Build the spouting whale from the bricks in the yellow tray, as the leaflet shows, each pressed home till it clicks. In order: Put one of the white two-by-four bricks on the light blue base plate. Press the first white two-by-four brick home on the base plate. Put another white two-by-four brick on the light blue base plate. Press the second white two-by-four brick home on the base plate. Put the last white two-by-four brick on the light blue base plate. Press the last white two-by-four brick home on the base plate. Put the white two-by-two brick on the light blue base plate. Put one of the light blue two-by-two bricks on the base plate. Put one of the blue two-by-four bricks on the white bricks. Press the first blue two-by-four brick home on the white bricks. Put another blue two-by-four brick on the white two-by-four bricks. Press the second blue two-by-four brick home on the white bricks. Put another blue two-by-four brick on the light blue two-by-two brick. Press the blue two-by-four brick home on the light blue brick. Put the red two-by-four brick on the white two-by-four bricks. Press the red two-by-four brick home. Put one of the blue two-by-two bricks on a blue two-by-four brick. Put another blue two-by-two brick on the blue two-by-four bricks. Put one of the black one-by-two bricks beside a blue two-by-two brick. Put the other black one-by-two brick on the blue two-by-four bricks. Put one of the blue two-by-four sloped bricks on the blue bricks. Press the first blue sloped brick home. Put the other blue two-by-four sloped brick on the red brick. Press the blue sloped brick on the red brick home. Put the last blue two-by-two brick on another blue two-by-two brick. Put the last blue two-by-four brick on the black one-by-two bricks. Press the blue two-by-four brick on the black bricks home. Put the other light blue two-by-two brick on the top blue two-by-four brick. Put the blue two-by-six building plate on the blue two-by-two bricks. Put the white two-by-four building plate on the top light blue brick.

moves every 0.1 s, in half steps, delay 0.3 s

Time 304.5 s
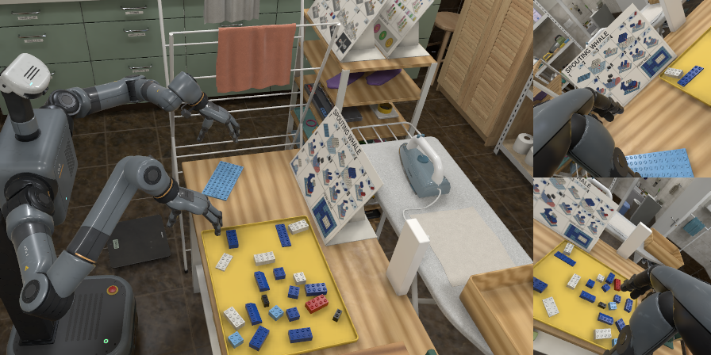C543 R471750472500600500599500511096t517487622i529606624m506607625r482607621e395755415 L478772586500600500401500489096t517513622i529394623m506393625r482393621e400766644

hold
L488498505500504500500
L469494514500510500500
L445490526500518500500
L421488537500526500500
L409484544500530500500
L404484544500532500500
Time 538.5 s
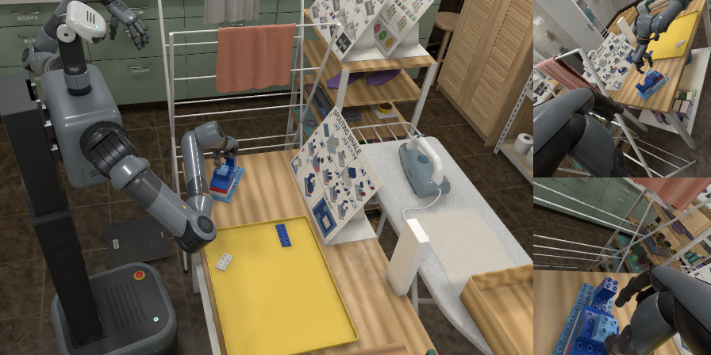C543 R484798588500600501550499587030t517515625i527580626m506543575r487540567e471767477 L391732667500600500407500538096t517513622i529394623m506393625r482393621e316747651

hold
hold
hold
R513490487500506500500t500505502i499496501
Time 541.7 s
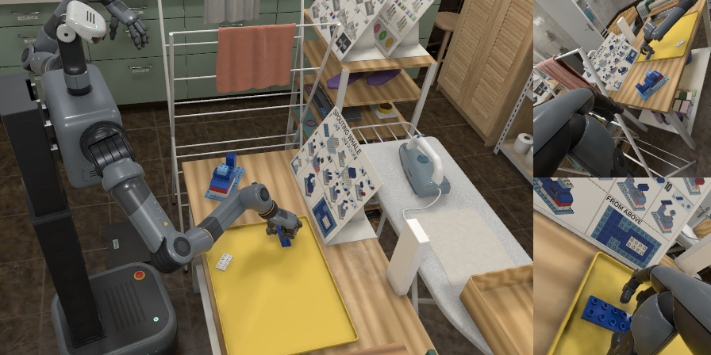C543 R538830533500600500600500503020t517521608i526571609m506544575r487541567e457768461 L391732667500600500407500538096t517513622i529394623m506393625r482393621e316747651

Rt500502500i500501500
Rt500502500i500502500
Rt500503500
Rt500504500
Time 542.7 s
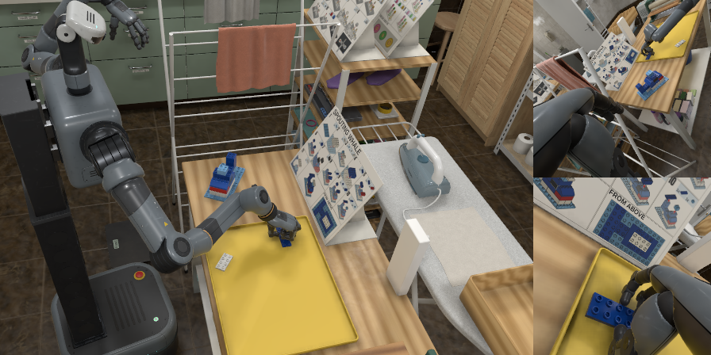C543 R538831533500600500600500502013t517527608i526569609m506544574r487541566e457769461 L391732667500600500407500538096t517513622i529394623m506393625r482393621e316747651

R480442532500486500500i500496499m500500498r500500498
R465440556500478500500t501506498i500495498m500500498r500501498e518482500
R457448573499472502500t501507498i500494498m500500497r500501498e521486508
R454456580499470502500e521494517
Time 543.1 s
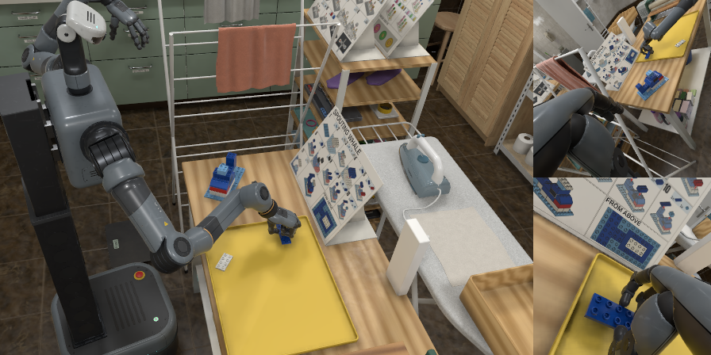C543 R537824535500600500600500505013t517526608i526568609m506543571r487541563e458767460 L392732667500600500407500538096t517513622i529394623m506393625r482393621e316747651

R452460583500468500500t501508497i500493497m500500498r500500498
R451462581500468500500i500492497
R451460581502468501500
R451460581502468501500t501510496i499491496m500501498r500501499
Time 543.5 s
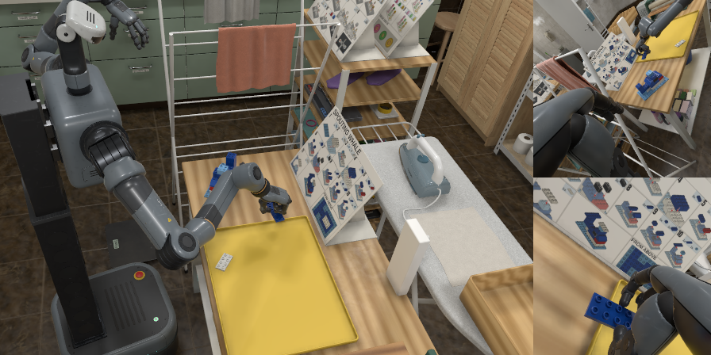C543 R526812554500600499596500530013t517526608i526568609m506544568r487542561e463765464 L391732667500600500407500538096t517513622i529394623m506393625r482393621e316747651

R451460581500468500500
R451464581500468500500t501511496i499490496m500501498r500501498
R450466582502468501500e530496548
R449472584502468501500t501512495i499489495m500500498e529494554
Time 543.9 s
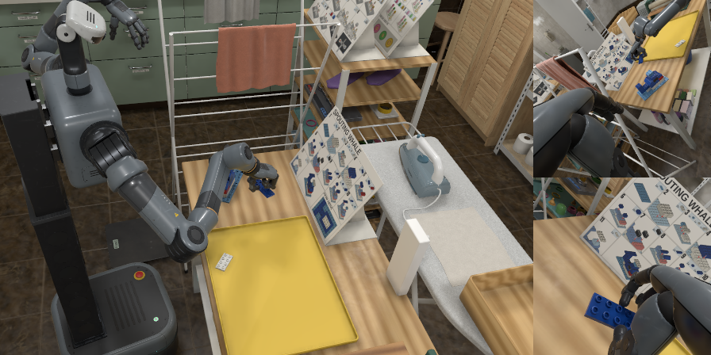C543 R515803572501600500585500552013t517527608i526568609m506545566r487542559e468766472 L391732667500600500407500538096t517513622i529394623m506393625r482393621e316747651

R448480586500466500500
R448486588500466500500
R448494586502466501500
R450508582502468501500
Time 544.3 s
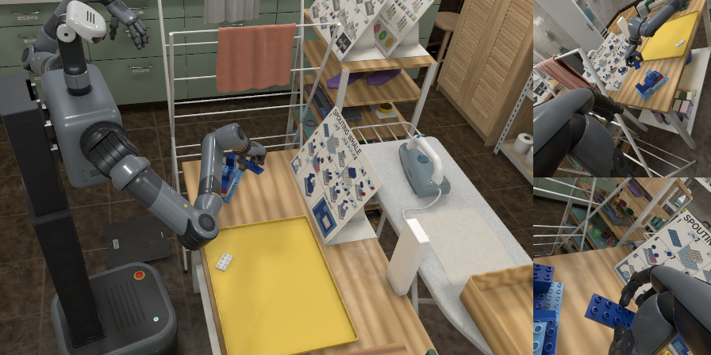C543 R505797588501600500572500569013t517527608i526568609m506545564r486543557e474765484 L391732667500600500407500538096t517513622i529394623m506393625r482393621e316747651

R456530570502472501500
R468546551502480501500
R484550523500490500500
R496542504
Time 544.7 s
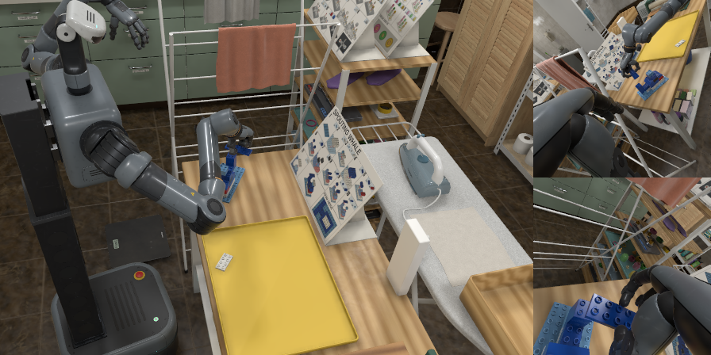C543 R493799609500600500550500587013t516527608i526568609m506545564r486543557e476767498 L391732667500600500407500538096t517513622i529394623m506393625r482393621e316747651

R501522498
hold
R501500498
hold
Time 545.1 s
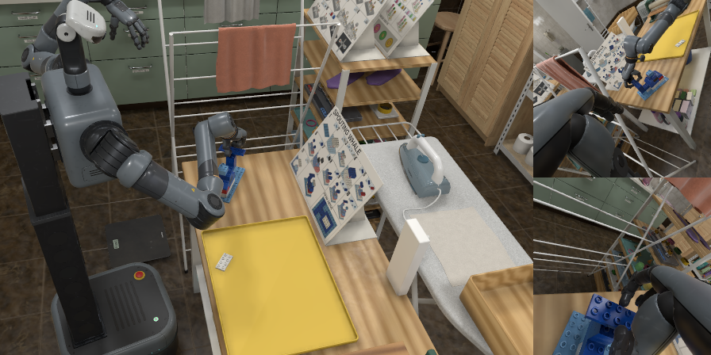C543 R491807612500600500546500589013t516527608i526568609m506545564r486543557e475769500 L391732667500600500407500538096t517513622i529394623m506393625r482393621e316747651

R499500497502500501500
R497504496
R496506496502502501500
R496506498t503512496i499488495r500500499
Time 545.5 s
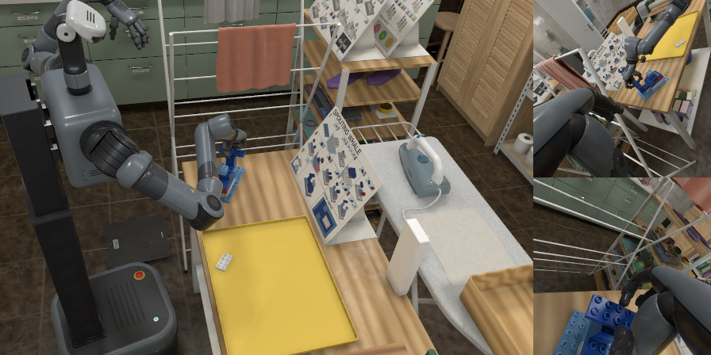C543 R491808611500600500546500589013t516527608i526568609m506545564r486543557e475770500 L391732667500600500407500538096t517513622i529394623m506393625r482393621e316747651

R498508499
R500508500
R500506500
R500506500
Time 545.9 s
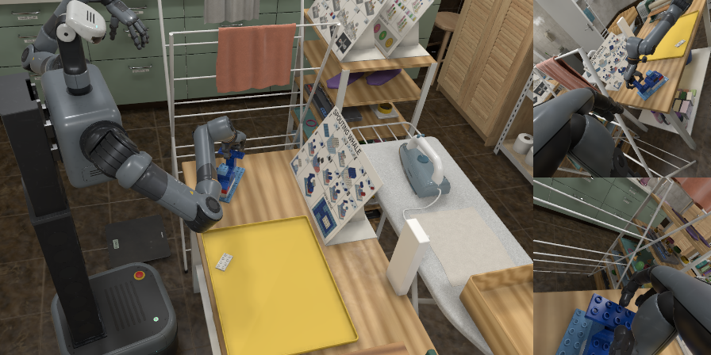C543 R490809611500600501547499588013t517527608i526568609m506545564r486543557e474771499 L391732667500600500407500538096t517513622i529394623m506393625r482393621e316747651

R500510500
R500512500
R500514500500500500500
hold
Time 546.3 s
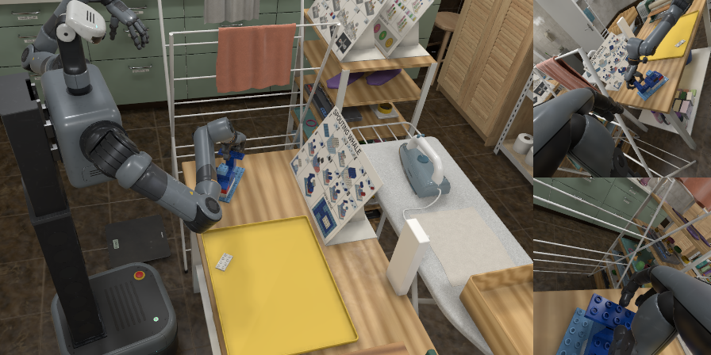C543 R490810611500600501547499588013t517527608i526568609m506545564r486543557e473771499 L391732667500600500407500538096t517513622i529394623m506393625r482393621e316747651

hold
R501512498
R501516498t503513495i499488494
R501522498
R501526498
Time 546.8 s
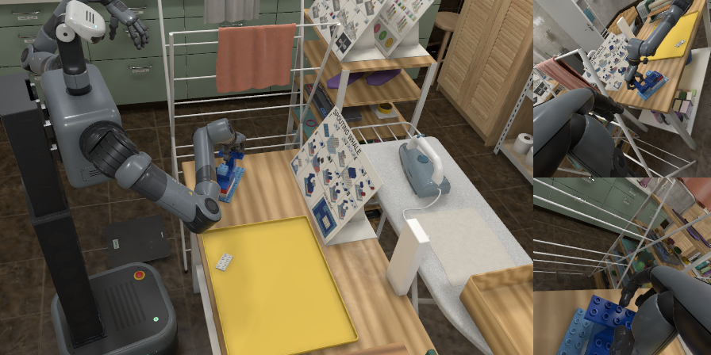C543 R490810611500600502547498588013t517526608i526568609m506545564r486543557e473771499 L391732667500600500407500538096t517513622i529394623m506393625r482393621e316747651

R501524498
hold
hold
R500510500t501507498i499494498
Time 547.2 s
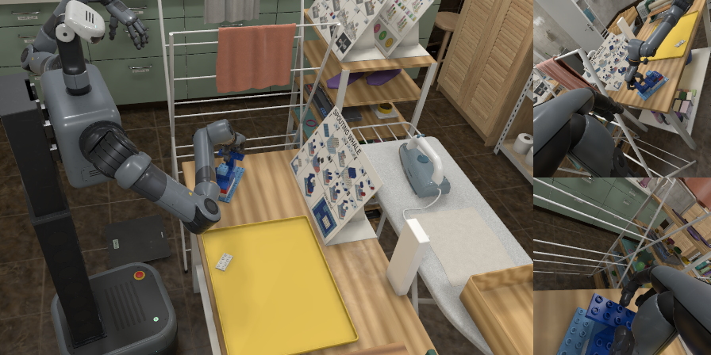C543 R490811611500600502546498589014t516526607i526568608m506545564r486543557e473772499 L391732667500600500407500538096t517513622i529394623m506393625r482393621e316747651

R500502500t500500501i500499500e506494501
R500498500t500499500i500501500
R500494500
R500476500t500499500
R502454496500502500500t500494501i500505501m500499504r500499503
